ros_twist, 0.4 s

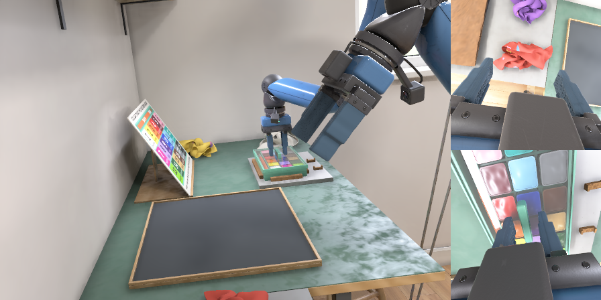R 240 -651 72, -1 0 -100, -98 21 1, 36. L 495 131 313, 63 -13 -77, -20 -98 0, 94. Camera 750 650 457, -24 -94 -25, -96 27 -10

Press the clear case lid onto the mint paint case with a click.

right_twist: {linear: {x: -0.009, y: 0.027, z: 0.110}, angular: {x: -0.08, y: -0.03, z: 0.00}}
right_gripper: {position: 0.036}
left_twist: {linear: {x: 0.000, y: 0.000, z: 0.000}, angular: {x: 0.00, y: 0.00, z: 0.00}}
left_gripper: {position: 0.094}
